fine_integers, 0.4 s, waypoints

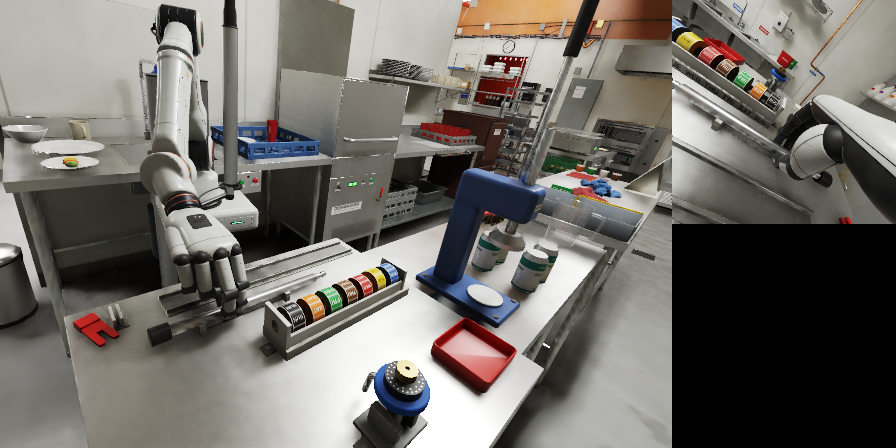R 686 -70 32, 33 5 -94, 93 14 34, 14, tips 21 50 176, 34 84 178, 9 84 178, -14 57 89, -30 56 80. Camera 1182 -205 448, -74 54 -41, 54 83 13
68604,-6966,3173,18834,21977,3840,1354,2149,4954,17630,3399,8432,17821,871,8445,17813,-1393,5700,8896,-2984,5638,7962

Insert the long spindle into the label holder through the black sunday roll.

68765,-7843,5710,19021,22068,4191,35,2463,8019,16456,3114,6817,17211,788,6924,17118,-1399,5798,8341,-2994,5778,7534
